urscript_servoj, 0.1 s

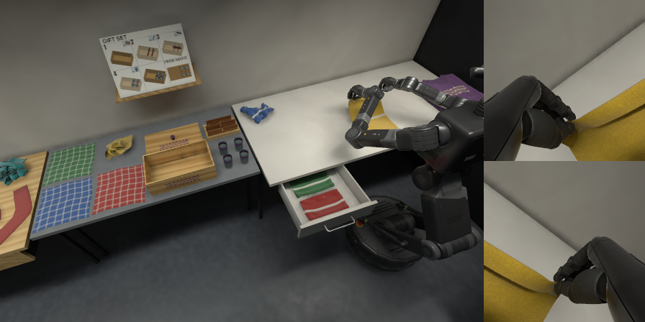R joints 54 24 -52 94 10 -71 52, 629 -109 942, 36 0 -93, 93 0 36, 0, tips 14 41 125, 22 54 127, 4 52 126, -13 47 122, -27 49 109. L joints 52 19 -49 92 6 -72 50, 629 87 941, 36 0 -93, -93 0 -36, 0, tips 15 -39 124, 23 -53 126, 3 -51 126, -12 -47 122, -28 -48 110. Torso joints 302. Base. Camera -500 1153 2004, 63 -16 -76, -31 -95 -6
servoj([0.9368, 0.4152, -0.9045, 1.6345, 0.1692, -1.2432, 0.9020]) # right
rq_move(255) # right
set_thumb([0.014, 0.041, 0.125]) # right
set_index([0.022, 0.054, 0.127]) # right
set_middle([0.004, 0.052, 0.126]) # right
set_ring([-0.013, 0.047, 0.122]) # right
set_little([-0.027, 0.049, 0.109]) # right
servoj([0.9034, 0.3362, -0.8562, 1.6122, 0.1124, -1.2622, 0.8686]) # left
rq_move(255) # left
set_thumb([0.015, -0.039, 0.124]) # left
set_index([0.023, -0.053, 0.126]) # left
set_middle([0.003, -0.051, 0.126]) # left
set_ring([-0.012, -0.047, 0.122]) # left
set_little([-0.028, -0.048, 0.110]) # left
set_torso([0.302])
set_base([0.000, 0.000, 0.0000])

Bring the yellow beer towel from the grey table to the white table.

servoj([0.9454, 0.3855, -0.9070, 1.5311, 0.1628, -1.1689, 0.8896]) # right
set_thumb([0.020, 0.080, 0.105]) # right
set_index([0.019, 0.030, 0.115]) # right
set_middle([0.005, 0.042, 0.120]) # right
set_ring([-0.013, 0.048, 0.122]) # right
set_little([-0.027, 0.050, 0.109]) # right
servoj([0.9206, 0.3057, -0.8618, 1.5020, 0.1074, -1.1923, 0.8533]) # left
set_thumb([0.020, -0.073, 0.106]) # left
set_index([0.018, -0.029, 0.115]) # left
set_middle([0.005, -0.041, 0.120]) # left
